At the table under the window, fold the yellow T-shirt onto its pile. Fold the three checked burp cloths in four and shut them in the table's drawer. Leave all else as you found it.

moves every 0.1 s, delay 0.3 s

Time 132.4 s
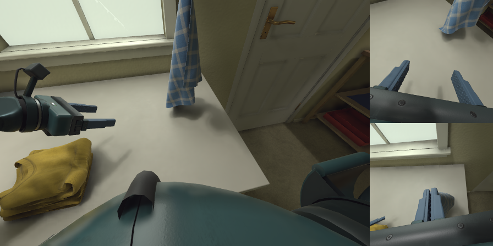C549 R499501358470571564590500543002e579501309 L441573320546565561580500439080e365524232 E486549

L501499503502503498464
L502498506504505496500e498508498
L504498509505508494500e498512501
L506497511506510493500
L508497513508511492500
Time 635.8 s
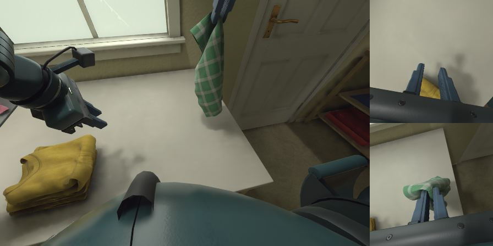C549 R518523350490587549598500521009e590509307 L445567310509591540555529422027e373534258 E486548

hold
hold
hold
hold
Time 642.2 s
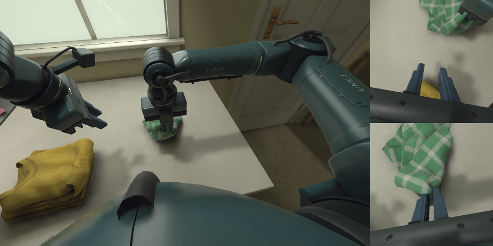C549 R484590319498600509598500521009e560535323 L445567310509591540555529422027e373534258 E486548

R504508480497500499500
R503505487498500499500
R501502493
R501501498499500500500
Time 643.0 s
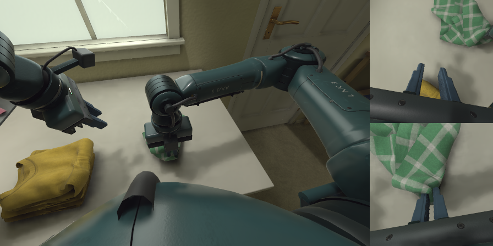C549 R488597303500600500598500521009e561541323 L445567310509591540555529422027e373534258 E486548

hold
R500500500500500500531
hold
hold
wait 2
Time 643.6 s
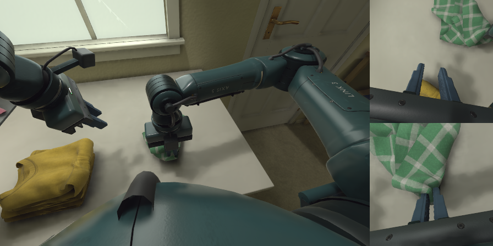C549 R488597303500600500598500521014e561541323 L445567310509591540555529422027e373534258 E486548

hold
hold
hold
hold
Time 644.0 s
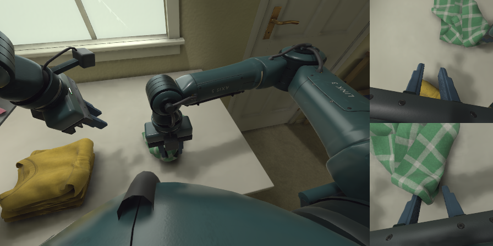C549 R488597303500600500598500521040e561541323 L445567310509591540555529422027e373534258 E486548

hold
R500490499
R500480499500498500500
R500474499500496500500e501482500
R501474500500494500500
R503478504500489500500
R506483508500485500500
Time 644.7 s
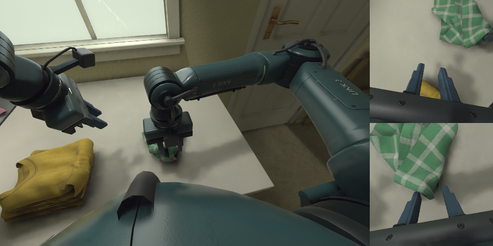C549 R488590302500600500597500524040e561536323 L445567310509591540555529422027e373534258 E486548

R510488513500483500500
R514490517500483500500
R516491522500483500500
R518491524500483500500
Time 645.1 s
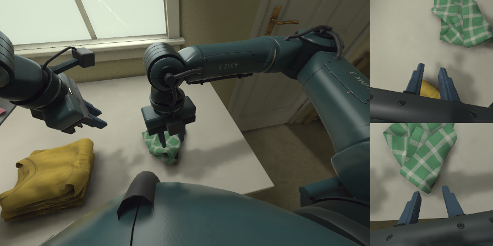C549 R490583305500600500592500540040e562533323 L445567310509591540555529422027e373534258 E486548

R518493525500482500500
R518495526500482500500
R517497526500483500500
R516499525501483500500
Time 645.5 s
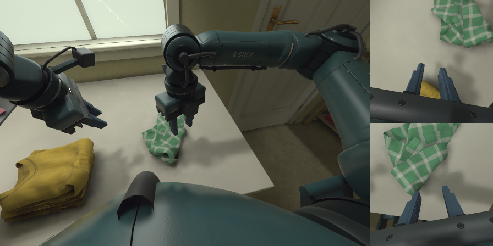C549 R497579314500600500579500561040e571532321 L445567310509591540555529422027e373534258 E486548

R514500524501482500500
R512500523501482499500
R512500523502483499500
R511500524502483500500
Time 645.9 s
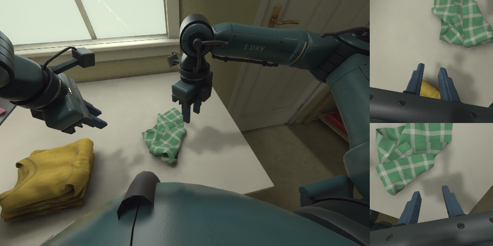C549 R504578325500600500561500580040e578533319 L445567310509591540555529422027e373534258 E486548

R511500525502483500500
R510500525502482500500
R510500525502482499500
R510500526502483499500
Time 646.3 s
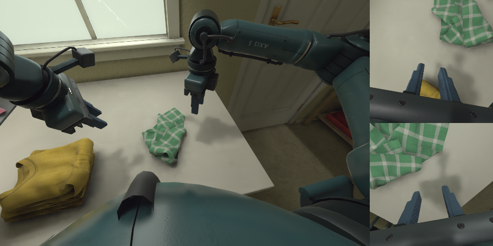C549 R509578335500600502539498592040e582534318 L445567310509591540555529422027e373534258 E486548

R510500527502483500500
R509500527502483500500
R507500525502484500500
R506500522501486499500
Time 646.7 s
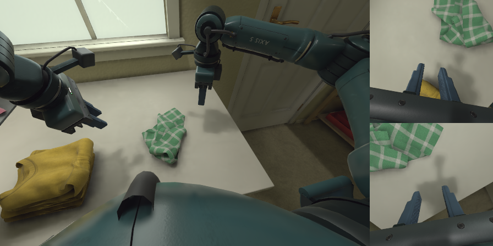C549 R513578345500600505514495599040e584534317 L445567310509591540555529422027e373534258 E486548

R504500516501490500500
R503500511501493500500
R502500506
hold
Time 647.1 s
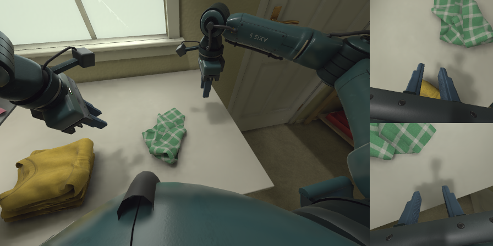C549 R516578355499600506492494600040e583535317 L445567310509591540555529422027e373534258 E486548

hold
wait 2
R493502500500497500497
R485504499499493500500
R478507498499489499500
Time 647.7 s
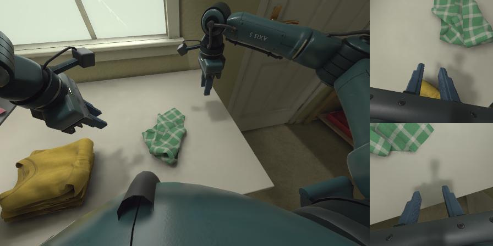C549 R517578358499600507488493599040e583535317 L445567310509591540555529422027e373534258 E486548

R475509498499487499500
R474512498499486499500
R474513498499486500500
R476514498499486500500
